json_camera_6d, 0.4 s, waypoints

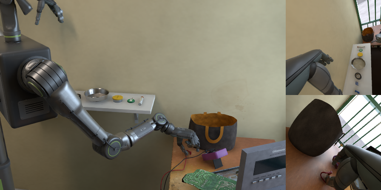R 261 296 1552, 36 92 16, 93 -34 -14, 27, tips 21 23 148, 18 83 149, 7 52 88, -11 49 77, -26 47 69. L -510 -404 1600, 0 93 37, -80 22 -55, 114, tips 18 13 147, 25 -124 148, 5 -124 149, -15 -125 145, -33 -123 122. Camera 889, 0 -93 -38
{"right": {"position": [0.261, 0.296, 1.552], "rotation": [0.073, -0.200, 0.977, 0.930, -0.340, -0.139], "gripper": 0.027, "thumb": [0.021, 0.023, 0.148], "index": [0.018, 0.083, 0.149], "middle": [0.007, 0.052, 0.088], "ring": [-0.011, 0.049, 0.077], "little": [-0.026, 0.047, 0.069]}, "left": {"position": [-0.510, -0.404, 1.600], "rotation": [0.597, 0.301, -0.743, -0.802, 0.223, -0.554], "gripper": 0.114, "thumb": [0.018, 0.013, 0.147], "index": [0.025, -0.124, 0.148], "middle": [0.005, -0.124, 0.149], "ring": [-0.015, -0.125, 0.145], "little": [-0.033, -0.123, 0.122]}}

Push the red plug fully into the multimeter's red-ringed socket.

{"right": {"position": [0.267, 0.254, 1.530], "rotation": [-0.004, -0.154, 0.988, 0.936, -0.348, -0.050], "gripper": 0.049, "thumb": [0.019, 0.010, 0.147], "index": [0.018, 0.101, 0.149], "middle": [0.007, 0.051, 0.088], "ring": [-0.011, 0.048, 0.079], "little": [-0.025, 0.046, 0.071]}, "left": {"position": [-0.510, -0.404, 1.600], "rotation": [0.597, 0.303, -0.743, -0.802, 0.224, -0.553], "gripper": 0.114, "thumb": [0.018, 0.013, 0.147], "index": [0.025, -0.124, 0.148], "middle": [0.005, -0.124, 0.149], "ring": [-0.015, -0.125, 0.145], "little": [-0.033, -0.123, 0.122]}}
